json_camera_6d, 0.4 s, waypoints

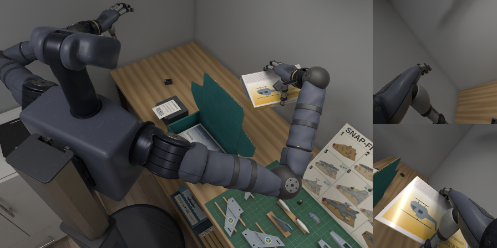R 319 -136 1013, -5 42 91, -28 -88 39, 96, tips 15 -27 115, 21 119 114, 4 119 117, -12 119 114, -28 111 97. L -254 -400 1147, 40 4 92, -42 90 14, 96, tips 16 30 112, 21 -123 113, 4 -123 115, -13 -124 111, -29 -120 89. Base. Camera 1837, -1 -64 -76
{"right": {"position": [0.319, -0.136, 1.013], "rotation": [-0.960, 0.229, -0.163, -0.276, -0.879, 0.389], "gripper": 0.096, "thumb": [0.015, -0.027, 0.115], "index": [0.021, 0.119, 0.114], "middle": [0.004, 0.119, 0.117], "ring": [-0.012, 0.119, 0.114], "little": [-0.028, 0.111, 0.097]}, "left": {"position": [-0.254, -0.400, 1.147], "rotation": [0.813, 0.444, -0.376, -0.423, 0.895, 0.141], "gripper": 0.096, "thumb": [0.016, 0.030, 0.112], "index": [0.021, -0.123, 0.113], "middle": [0.004, -0.123, 0.115], "ring": [-0.013, -0.124, 0.111], "little": [-0.029, -0.120, 0.089]}, "base": [0.000, 0.000, 0.000]}

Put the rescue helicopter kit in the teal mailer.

{"right": {"position": [0.282, -0.188, 0.956], "rotation": [-0.981, 0.152, -0.117, -0.182, -0.934, 0.308], "gripper": 0.096, "thumb": [0.012, -0.015, 0.120], "index": [0.021, 0.109, 0.119], "middle": [0.004, 0.110, 0.120], "ring": [-0.012, 0.111, 0.117], "little": [-0.028, 0.114, 0.095]}, "left": {"position": [-0.254, -0.400, 1.147], "rotation": [0.813, 0.444, -0.377, -0.423, 0.895, 0.141], "gripper": 0.096, "thumb": [0.016, 0.030, 0.112], "index": [0.021, -0.122, 0.113], "middle": [0.004, -0.123, 0.115], "ring": [-0.013, -0.124, 0.111], "little": [-0.029, -0.121, 0.089]}, "base": [0.000, 0.000, 0.000]}
